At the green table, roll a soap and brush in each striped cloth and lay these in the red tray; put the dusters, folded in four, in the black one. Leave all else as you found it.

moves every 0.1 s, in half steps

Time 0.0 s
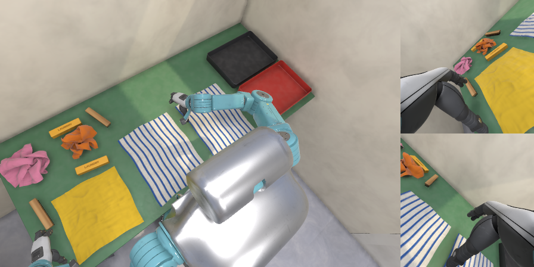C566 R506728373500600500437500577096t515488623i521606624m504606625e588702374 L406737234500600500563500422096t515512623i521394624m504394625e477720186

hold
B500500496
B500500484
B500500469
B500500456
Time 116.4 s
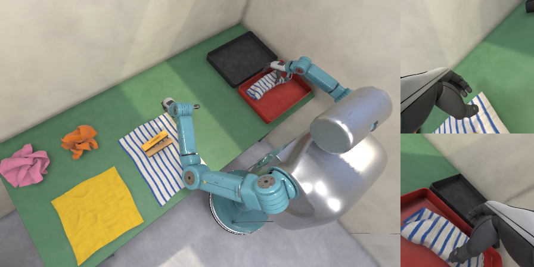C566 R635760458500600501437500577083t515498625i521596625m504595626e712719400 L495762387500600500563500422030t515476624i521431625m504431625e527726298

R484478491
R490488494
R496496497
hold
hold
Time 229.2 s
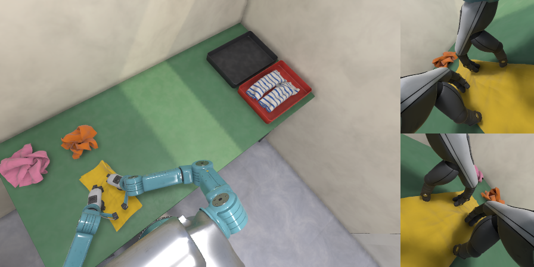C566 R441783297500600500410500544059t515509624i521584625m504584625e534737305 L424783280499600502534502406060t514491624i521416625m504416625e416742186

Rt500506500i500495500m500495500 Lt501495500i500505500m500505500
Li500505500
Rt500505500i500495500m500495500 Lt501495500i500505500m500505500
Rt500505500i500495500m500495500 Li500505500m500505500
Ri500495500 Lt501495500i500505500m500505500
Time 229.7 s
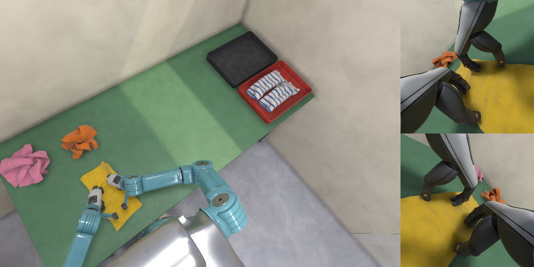C566 R441783297500600500410500544050t515514624i521579625m504579625e534737305 L424783280499600502534502406053t514490624i521422625m504422625e416742186

Rt500504500i500495500m500496500 Lt501495500i500505500m500505500
Rt500504500i500495500m500496500 Lt501494500i500505500m500505500
Rt500504500i500495500m500496500 Li500505500m500505500
Rt500504500i500494500m500496500 Lt501499500i500505500m500505500
Rt500505500i500494500m500496500 Li500505500m500505500
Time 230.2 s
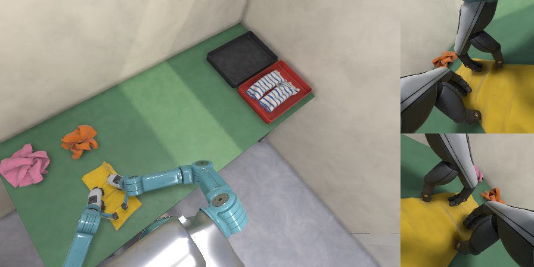C566 R441783297500600500410500544040t515518624i521574626m504572625e534737305 L424783280499600502534502406044t514488624i521430625m504429625e416742186

Ri500494500m500496501 Li500505500m500505500
Rt500505500i500494500m500496501 Li500505500m500505500
Rt500505500i500494500m500495500 Li500505500m500505500
Rt500505500i500493500m500494500 Li500505500m500505500
Rt500505500i500493500m500494500 Li500505500m500505500
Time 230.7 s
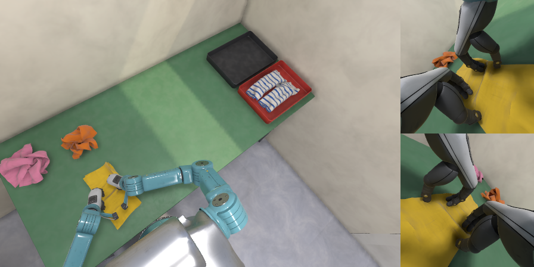C566 R441783297500600500410500544027t515523625i521566626m504565625e534737305 L424783280499600502534502406037t514489624i521438625m505437625e416742186

Rt500505500i500493499m500495500 Li500505500m500505500
Rt500506500i500492499m500494500 Li500505500m500505500
Rt500506500i500492499m500494500 Li500505500m500505500
Rt500506500m500494500 Li500505500m500505500
Rt500507500i500495500m500494500 Li500506500m500505500
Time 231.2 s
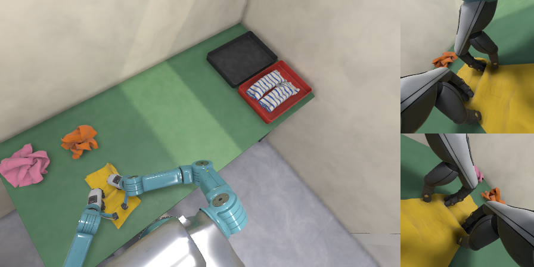C566 R441783297500600500410500544012t515529625i521556625m504557626e534737305 L424783280499600502533502406030t514489624i521445626m505444626e416742186

Rt500507499i500495500m500494499 Li500506500m500505500
Rt500508499i500495500m500494499 Li500506499m499506500
Rt500508499i500494499m500493499 Li500506498m499506499
Ri500494499 Lm500504499
Rt500503500i500497499m500498499 Lt501489500i499503499m500501499
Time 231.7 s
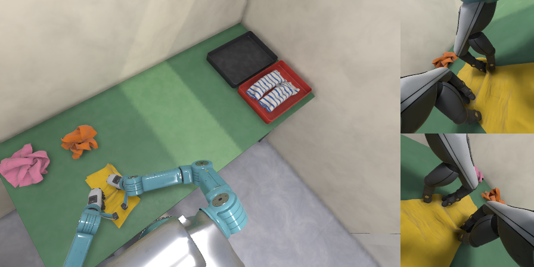C566 R441783297500600500410500544001t515535625i522551626m504552626e534737305 L424783281499600502533503406022t515489624i521453624m504450625e416743185

Rt500507498i499494498m500497498 Lt501485499i499504499m501501499
Rt501512496i499492497m500495497 Lt501484499i499505498m500502499
Rt501513496i498491497m500494498 Lt501486499i499506498m500504499
Lt501489499m500505499
Lt500490499
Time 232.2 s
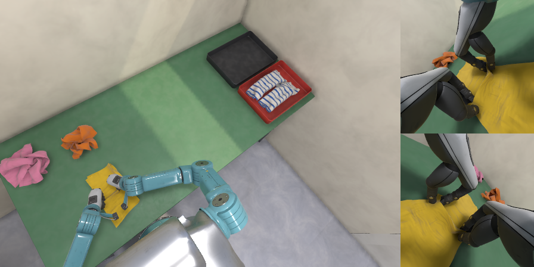C566 R441783297500600500410500544000t515535625i521550625m503551626e534737305 L424783280499600502534502406008t516478624i520457623m504453624e416743185

Lt500491499
Lt500492499m500502500
Lt500492499
hold
Lt500492498
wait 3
R504502503 L499502498
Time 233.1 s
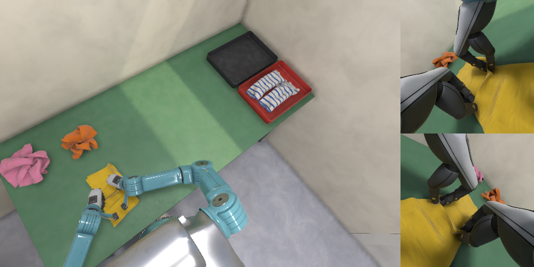C566 R441783297500600500410500544000t515535625i521549625m503551626e534737305 L424783280499600502534502406002t515473624i520456623m504455625e416743185

R504496503 L498496496
R504488503 L496488497
R501480502 L497480499
R501478502i500492497 L500476500m500501499
R501476502 L500478500e489494506
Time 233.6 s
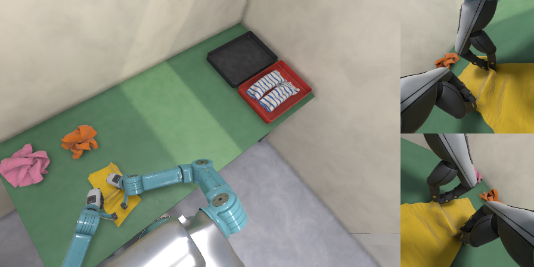C566 R441779297500600500410500544000t515535625i521549625m503551626e534736306 L424779280499600502534502406000t515468623i520457623m504457624e415742186

R500476500 L500478500
R500480500 L499478498t500497502i501496502m500497502
R500482500 L500482500i501493503m500493502
R500486500 L498488501t500496501
L498492501t500494500
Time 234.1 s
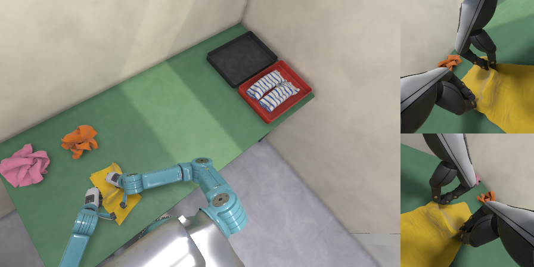C566 R441774297500600500410500544000t515535625i522549625m503551626e533735307 L424774280499600502534502406000t515465624i521451625m504451625e414741187

L500496500t500494500
Lt500495500
Lt500495500
Lt500497499i500500499
L500500500t500495498i500502499m500501499
hold
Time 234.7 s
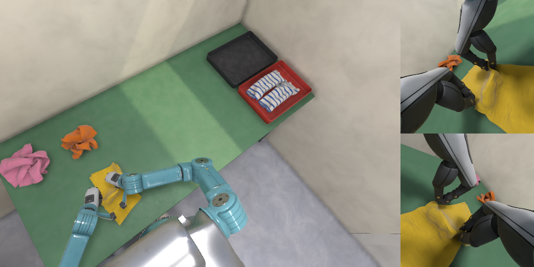C566 R441774297500600500410500544000t515535625i522549625m503551626e533735307 L424774280499600502534502406000t515461625i521451625m504450626e413741187

Rt501514496i498492497m501495497
R500500500498500501500t501516495i498491496m501494497 L500500500500498500500t501501500i500492502m500494501
R501500502495502503500 L503502501500496500500t501515501i501479503m500480502
R501502502491502505500i499490496 L504502500500494500500t501527500i502471502m500470501
R503502501489502506500 L504502500500494500500t500527500i500472500m500477500
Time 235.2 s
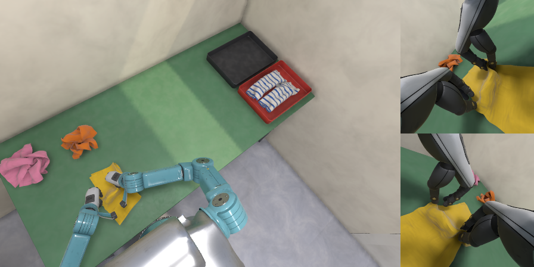C566 R441774297498600496411500545000t515536625i521550626m504551626e534735307 L424774280499600502536502407022t515473625i522437628m504434626e414742187

R503502501489502506500 L505500502500492500500t500518499i499479498m500482499
R502502504489502506500 L505502502500492500500
R502502504488502507500 L504502500501492502500
R502502504488504507500 L504502500500492500500
R501502502489504506500 L505502502500492500500
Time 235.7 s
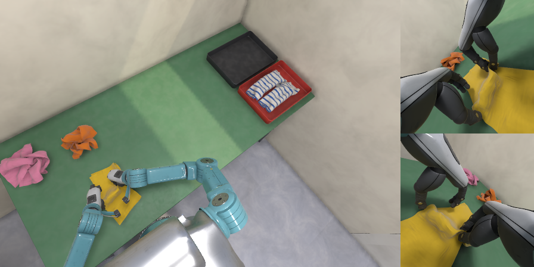C566 R442775298492599486412500547000t515535625i521550625m504551626e538736307 L426774280499600502543503410060t515491624i521416626m504416625e417743188

R501502502489502506500 L504502503500492500500
R503502501489502506500 L504502500500492500500
R504502503489502506500 L505502502500494500500
R501502502488502507500 L505502502503494501500
R501504502488502507500 L505502502501492502500
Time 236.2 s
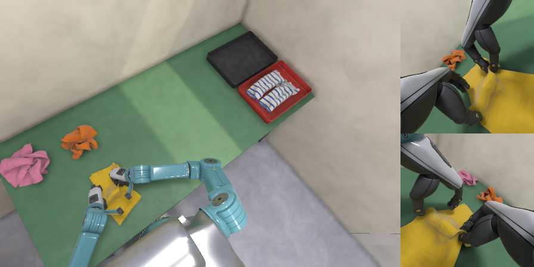C566 R442775298487596476413500549000t515535625i521550625m504551626e542736307 L427775281499600503549503413060t515491624i521416626m504416625e420744189

R501504502489502506500 L505504502500492500500
R504504503493502504500 L505508502500494500500
R504506503496502502500 L504514503
R502506499 L505518502
R502506499498500501500 L505520502
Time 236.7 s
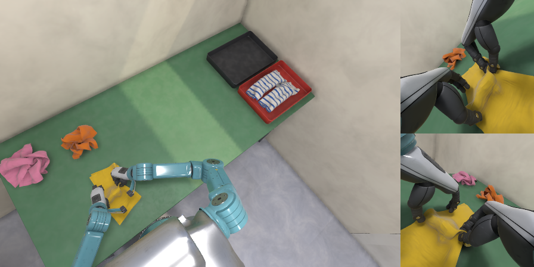C566 R442776298483594471414500550000t515535625i521550625m504551626e544736307 L428777281498600503553503415060t515491624i521416626m504416625e423746190

R502506499 L504522503
L503522501
R500502500 L503518501
L500516500
L500512500
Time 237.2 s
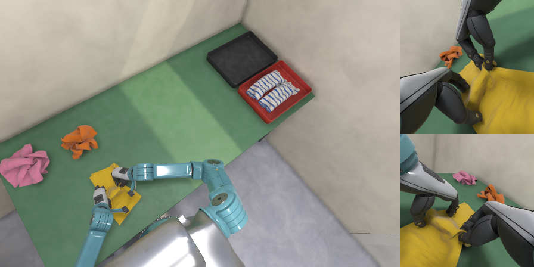C566 R442777298483594470413500550000t515535625i521550625m504551626e545737307 L429783282498600503553504415060t515491624i521416626m504416625e424746189

L500508500
hold
hold
Lt501494501i500504500m500505500
hold
Lm500505500
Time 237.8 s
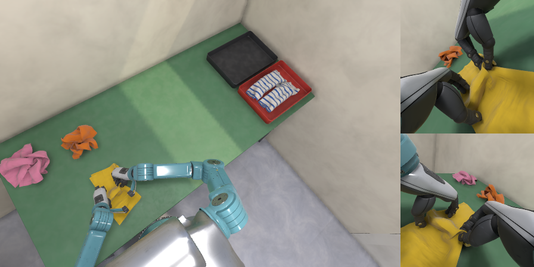C566 R443777298483594470413500550000t515535625i521550625m504551626e545737307 L429783282498600503552503415055t514490625i521419626m504420626e424746189

Lt501495500i500505500m500505500
Lt501496500i500505500m500505500
Li500505500m500505500
Lt501495500i500506500m500505500
Li500506500m500505500
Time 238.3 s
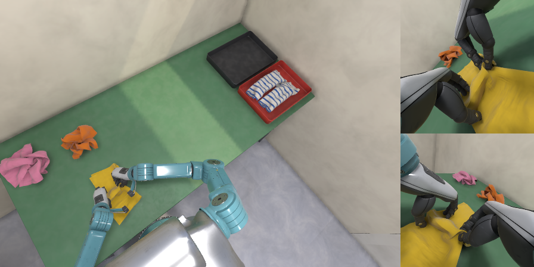C566 R442777298483594470413500550000t515535625i521550625m504551626e545737307 L429783282498600502552503415047t514489625i521426626m504427626e424746189

Li500506500m500505500
Lt501495500i500506500m500506500
Lt501494500i500506500m500506500
Li500506500m500506500
Lt501493500i500507500m500506500
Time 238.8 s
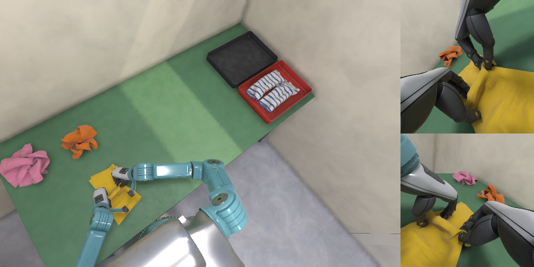C566 R442777298483594470413500550000t515535625i521550625m504551626e545737307 L429783282498600502552503415037t514487625i521435626m504435626e424746189

Lt501493500i500507500m500506500
Lt501493500i500507500m500506500
Lt501492500i500507500m500506500
Lt501492500i500507500m500506500
Lt501492499i500507499m500506499
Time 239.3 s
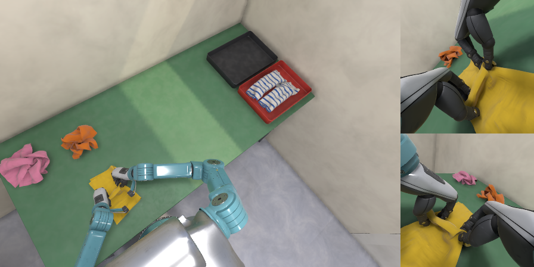C566 R442777298483594470413500550000t515535625i521550625m504551626e545737307 L429783282498600503552503415022t514481625i521445626m504444626e424746189

Lt501491500i500508499m500506500
Lt501492500i500507499m500506500
Lt501493500m500505500
Lt501491500m500505500
Lt500491499
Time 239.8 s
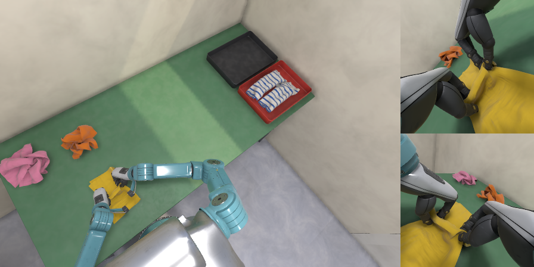C566 R442777298483594470413500550000t515535625i521550625m504551626e545737307 L429783282498600503552503415007t515474625i521453624m504452626e424746189

Lt501493499i500501500m500501499
Lt501487497i500506498m500504498
Lt502482495i499509496m501506497
Lt502481495i499511496m501507497
hold
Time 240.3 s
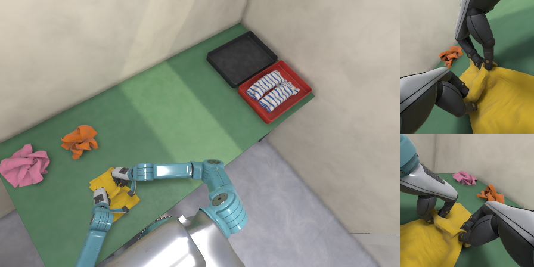C566 R442777298483594470413500550000t515535625i521550625m504551626e545737307 L429783282498600503552504415002t515470625i523455624m505452626e424746189

hold
Lt501481495i496507497
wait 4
Li498509496
hold
Lt502481494
hold
L499506498
R500496500504504498500 L497500499
R500494500505506497500 L496492500
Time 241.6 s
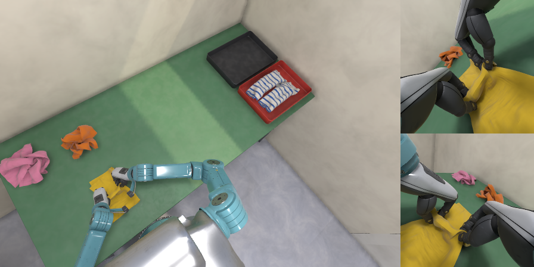C566 R442777298483594472414500552000t515535625i521550625m504551626e545737306 L429783282498600503552504415001t515470625i520455624m505452626e424746189

R500492500507506496500 L496482500
R501490502507508496500 L496476500
R503488501507508496500 L496474502
R503486501505508497500 L495474503501500497500
R500484500503504496500 L495474503501502497500
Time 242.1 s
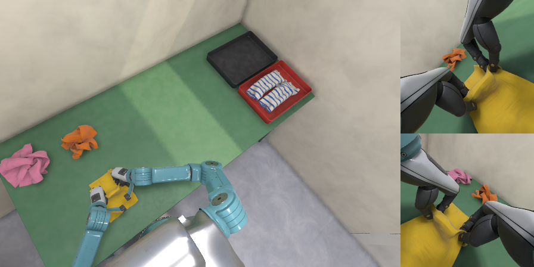C566 R443774298484596478418500557000t515535625i521550625m504551626e543738305 L428776282499600503552503415001t515469625i520454624m505453626e423746190

R500482500501502497500 L495474503501504497500
R501482502 L495474503503504496500
R503480501 L494474501503504496500e482492501
R503480501 L492474502503504496500e480492502
R501480502 L493474504502504495500e485492501
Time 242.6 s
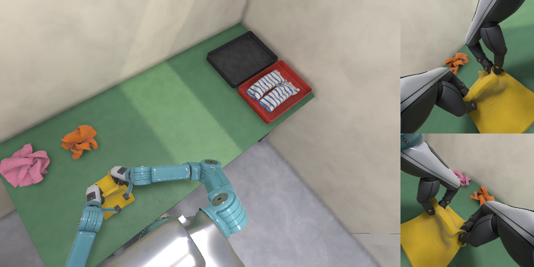C566 R443769298485596478418500558000t515535625i521550625m504551626e542737306 L426770283502600505549504413001t515469625i520454624m505453626e419744191

R502480504 L495476503502504495500e488494502
R502480504 L494476501503504496500
R501486502 L494480501503502496500
R501490502 L496486500
hold
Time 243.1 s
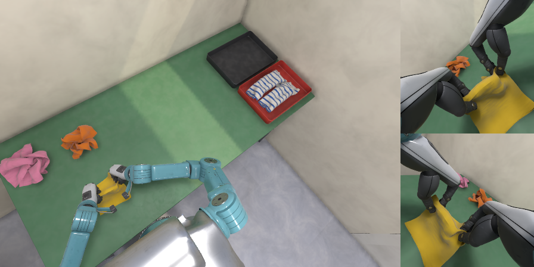C566 R443764299485596478418500558000t515535625i521550626m504551626e541736308 L426764283506600507547503412001t515469625i520454624m505453626e417743192

hold
hold
R499490503504502500500 L496490502504504498500
R497478504506502499500 L493478504504506495500
R497468506508504498500 L489468506506508494500
